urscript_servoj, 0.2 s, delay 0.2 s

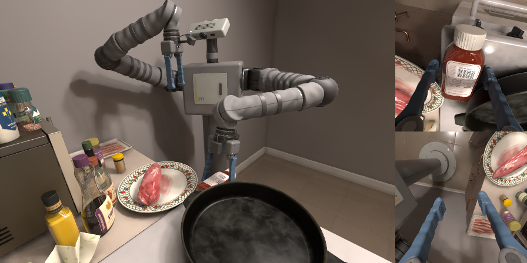R joints 114 30 -66 116 -110 143 138, 327 -94 326, 0 0 -100, 99 -14 0, 68. L joints 90 37 -94 104 -126 88 -167, 566 116 25, 22 -12 -97, 49 87 0, 90. Camera 1093 221 442, -88 -27 -38, -27 96 -6
servoj([1.9860, 0.5257, -1.1572, 2.0195, -1.9205, 2.4958, 2.4170]) # right
rq_move(114) # right
servoj([1.5633, 0.6538, -1.6488, 1.8147, -2.2073, 1.5330, -2.9109]) # left
rq_move(70) # left

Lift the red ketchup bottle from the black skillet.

servoj([1.9859, 0.5256, -1.1572, 2.0195, -1.9202, 2.4955, 2.4150]) # right
rq_move(142) # left
